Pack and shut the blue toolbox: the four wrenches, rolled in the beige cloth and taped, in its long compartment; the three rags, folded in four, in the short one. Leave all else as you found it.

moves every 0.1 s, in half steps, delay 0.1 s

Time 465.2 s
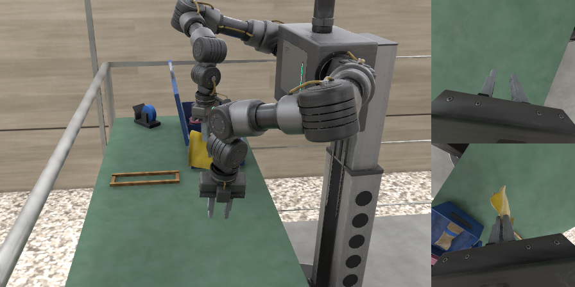C524 R491645578500600500459500409004e475553632 L501659488491598519599507508030e551569438

hold
hold
R499500504500502500500
R498498517498508501500
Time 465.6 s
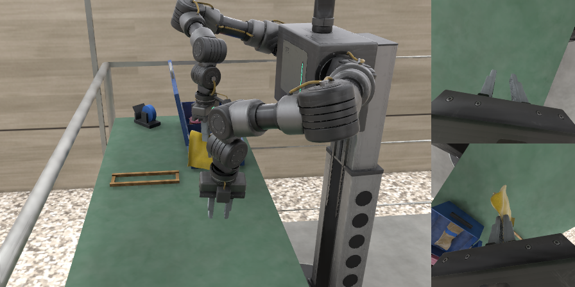C524 R491645578500600500459500409004e475553632 L501659488491598519599507508030e551569438

R498494532498516501500
R498490548500524500500
R498490561500530500500
R497490567499534502500e499480565
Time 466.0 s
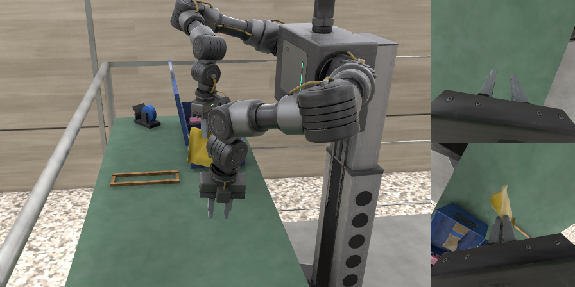C524 R491644584500600500450500414004e474553639 L501659488491598519599507508030e551569438

R497488573499536502500e509462566
R496486580501536502500e511464572
R497486583500538500500e509480580
R496488586500536500500
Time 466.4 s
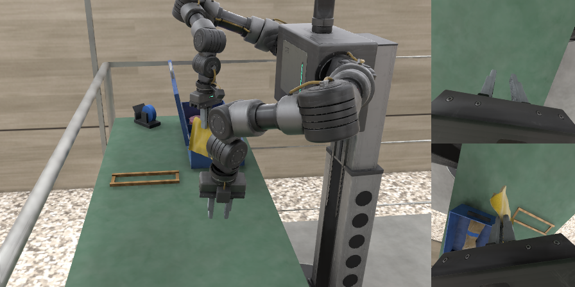C524 R490642600498600499429498430004e475547654 L501659488491598519599507508030e551569438

R494490586501534502500
R493492583499530502500
R492494579499524502500
R491498577501518504500
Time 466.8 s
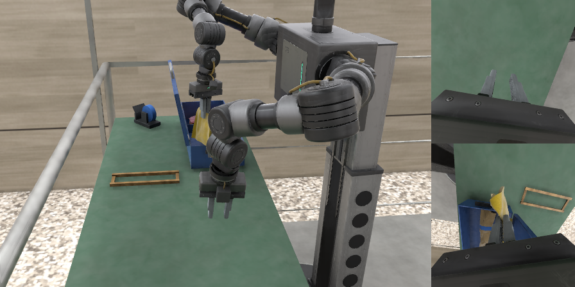C524 R489640618496600499413496450004e478546673 L501659488491598519599507508030e551569438

R492502572501514504500
R492506570502512506500e526504566
R490508571503510505500e530494558
R490508571504510507500e533488553
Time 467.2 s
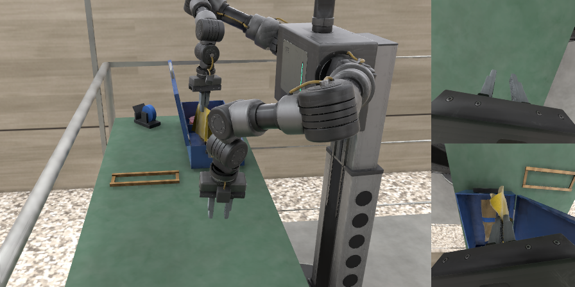C524 R488640634493600499408493461004e483547690 L501659488491598519599507508030e551569438

R492510570504508507500e539462539
R492512564504506507500e543424507
R491510558504506507500e541418491
R491508560504508507500e535460514
